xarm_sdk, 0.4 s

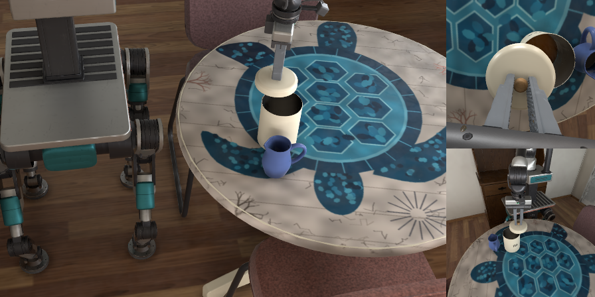R 340 556 918, 0 0 -100, 94 -34 0, 19. Camera 1593 123 1961, -68 17 -71, 19 98 5
arm.set_servo_cartesian([339.8, 556.0, 917.7, -179.9, 0.3, 70.2])
arm.set_gripper_position(129)

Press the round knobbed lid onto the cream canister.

arm.set_servo_cartesian([387.9, 562.3, 903.2, -180.1, 0.0, 70.2])
arm.set_gripper_position(2)
